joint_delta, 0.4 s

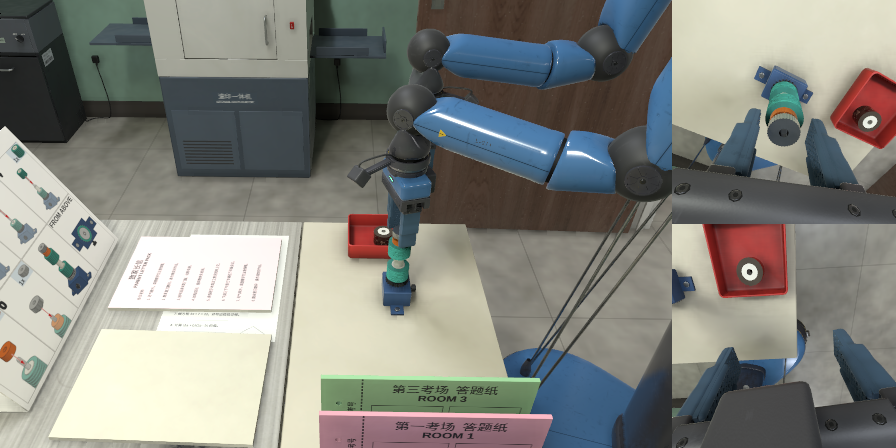R joints -22 12 87 0 -98 -2, 482 -57 171, 0 0 -100, 41 -91 0, 94. L joints -9 6 92 0 -98 -138, 466 153 155, 0 0 -100, 54 -84 0, 46. Torso joints 816. Base. Camera 342 928 746, 24 -77 -60, -95 -30 0

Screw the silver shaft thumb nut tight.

L504499531500470495501 B500500500
